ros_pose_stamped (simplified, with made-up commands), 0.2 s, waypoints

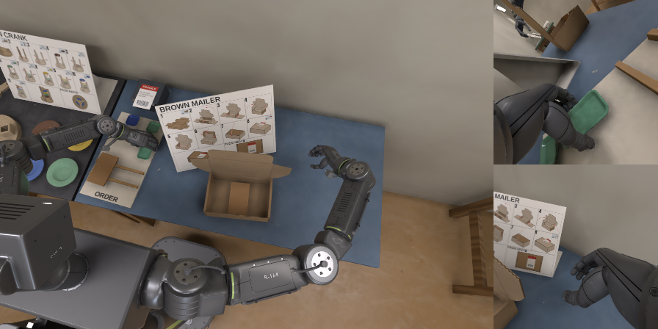R 548 -461 191, -7 50 -86, 97 25 7, 28, tips 13 19 104, 18 60 105, 4 60 105, -10 60 103, -23 62 92. L 507 197 21, 13 1 -99, -5 100 0, 63, tips 13 -2 105, 17 -77 106, 3 -76 105, -11 -76 102, -23 -78 91. Base. Camera 133 -323 1098, 35 8 -93, 25 -97 1
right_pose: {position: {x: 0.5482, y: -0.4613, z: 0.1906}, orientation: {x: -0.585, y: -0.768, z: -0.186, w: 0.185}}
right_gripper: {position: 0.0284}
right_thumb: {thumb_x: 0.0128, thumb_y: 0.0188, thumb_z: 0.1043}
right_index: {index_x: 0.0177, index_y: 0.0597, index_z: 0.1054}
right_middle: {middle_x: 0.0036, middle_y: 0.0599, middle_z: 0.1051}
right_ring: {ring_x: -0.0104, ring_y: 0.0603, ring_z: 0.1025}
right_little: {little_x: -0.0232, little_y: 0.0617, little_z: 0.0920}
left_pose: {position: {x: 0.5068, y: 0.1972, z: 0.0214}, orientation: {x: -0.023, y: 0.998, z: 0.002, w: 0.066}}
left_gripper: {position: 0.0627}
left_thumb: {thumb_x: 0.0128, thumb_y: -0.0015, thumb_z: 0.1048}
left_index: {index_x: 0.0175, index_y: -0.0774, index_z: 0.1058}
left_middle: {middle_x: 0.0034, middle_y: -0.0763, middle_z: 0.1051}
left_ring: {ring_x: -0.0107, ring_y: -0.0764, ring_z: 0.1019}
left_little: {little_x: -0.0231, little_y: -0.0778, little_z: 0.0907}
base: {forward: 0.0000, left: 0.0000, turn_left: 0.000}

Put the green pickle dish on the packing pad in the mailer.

right_pose: {position: {x: 0.5480, y: -0.4619, z: 0.1906}, orientation: {x: -0.581, y: -0.771, z: -0.185, w: 0.183}}
right_thumb: {thumb_x: 0.0127, thumb_y: 0.0195, thumb_z: 0.1046}
right_index: {index_x: 0.0177, index_y: 0.0598, index_z: 0.1055}
right_middle: {middle_x: 0.0031, middle_y: 0.0602, middle_z: 0.1054}
right_ring: {ring_x: -0.0104, ring_y: 0.0602, ring_z: 0.1026}
right_little: {little_x: -0.0232, little_y: 0.0615, little_z: 0.0920}
left_pose: {position: {x: 0.5066, y: 0.1967, z: 0.0190}, orientation: {x: -0.023, y: 0.997, z: 0.002, w: 0.068}}
left_gripper: {position: 0.0376}
left_thumb: {thumb_x: 0.0128, thumb_y: -0.0085, thumb_z: 0.1048}
left_index: {index_x: 0.0174, index_y: -0.0753, index_z: 0.1055}
left_middle: {middle_x: 0.0034, middle_y: -0.0693, middle_z: 0.1056}
left_ring: {ring_x: -0.0107, ring_y: -0.0672, ring_z: 0.1019}
left_little: {little_x: -0.0231, little_y: -0.0704, little_z: 0.0922}
base: {forward: 0.0001, left: 0.0005, turn_left: 0.000}
